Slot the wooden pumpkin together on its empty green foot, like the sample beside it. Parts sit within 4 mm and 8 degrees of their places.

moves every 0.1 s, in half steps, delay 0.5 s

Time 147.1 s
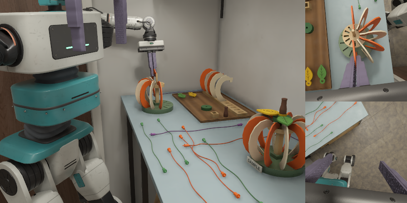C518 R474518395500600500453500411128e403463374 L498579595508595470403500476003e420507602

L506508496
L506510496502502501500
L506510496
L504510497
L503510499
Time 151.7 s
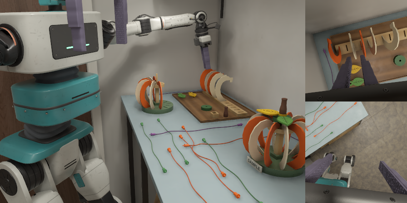C518 R475518395500600500453500411128e403463374 L572575619519598502516499401024e486517599

L511532505
L512542503
L510544503
L508540502
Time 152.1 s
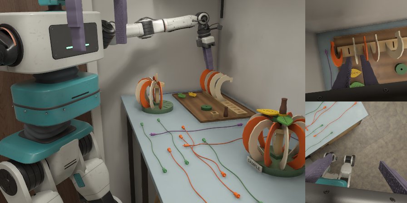C518 R475518395500600500453500411128e403463374 L575575620520598505522500403024e489520598

L507532504
L504520502
hold
hold
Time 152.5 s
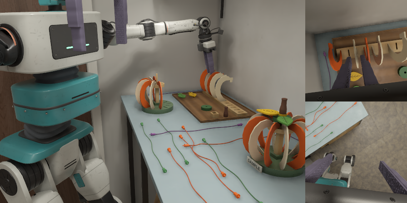C518 R475518395500600500453500411128e403463374 L577583621520598505522500402024e491522596

L500498500500500500476
hold
hold
hold
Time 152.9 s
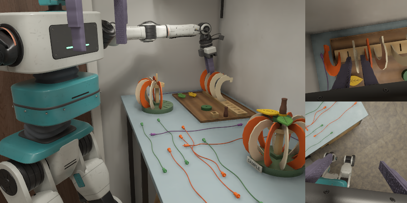C518 R475518395500600500453500411128e403463374 L578589621520598505522500402024e492524595

hold
hold
hold
hold
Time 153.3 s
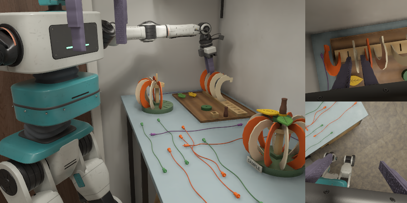C518 R475518395500600500453500411128e403463374 L578588621520598505522500402010e492524595

L500490500
L500478500
L500472500
L498472499500502500500
L492472498500510500500
L484472497501518503500
